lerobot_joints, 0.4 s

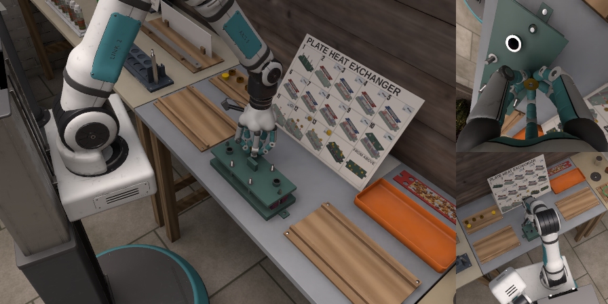R joints -2 23 122 -7 40 19, 477 -8 83, -9 -8 -99, 97 -21 -7, 20, tips 0 -18 146, 17 -5 145, 10 14 145, -12 14 146, -19 -7 147. Torso joints 667. Base. Camera 50 -701 886, 31 63 -71, 90 -43 2
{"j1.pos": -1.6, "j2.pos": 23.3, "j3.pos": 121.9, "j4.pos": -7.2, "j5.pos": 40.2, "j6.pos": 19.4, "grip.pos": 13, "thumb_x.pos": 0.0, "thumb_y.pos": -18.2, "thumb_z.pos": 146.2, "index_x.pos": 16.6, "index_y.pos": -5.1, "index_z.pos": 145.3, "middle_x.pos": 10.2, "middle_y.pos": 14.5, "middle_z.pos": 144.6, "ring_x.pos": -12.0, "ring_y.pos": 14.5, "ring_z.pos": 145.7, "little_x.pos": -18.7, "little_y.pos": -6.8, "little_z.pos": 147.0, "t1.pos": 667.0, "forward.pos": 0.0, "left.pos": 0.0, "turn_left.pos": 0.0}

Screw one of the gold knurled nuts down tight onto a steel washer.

{"j1.pos": -1.7, "j2.pos": 23.3, "j3.pos": 121.8, "j4.pos": -7.8, "j5.pos": 40.5, "j6.pos": 68.6, "grip.pos": 3, "thumb_x.pos": 0.0, "thumb_y.pos": -3.5, "thumb_z.pos": 137.4, "index_x.pos": -1.5, "index_y.pos": -1.0, "index_z.pos": 135.2, "middle_x.pos": -1.5, "middle_y.pos": 2.4, "middle_z.pos": 136.7, "ring_x.pos": 0.6, "ring_y.pos": -0.4, "ring_z.pos": 135.1, "little_x.pos": 4.1, "little_y.pos": 2.2, "little_z.pos": 132.2, "t1.pos": 667.0, "forward.pos": 0.0, "left.pos": 0.0, "turn_left.pos": 0.0}
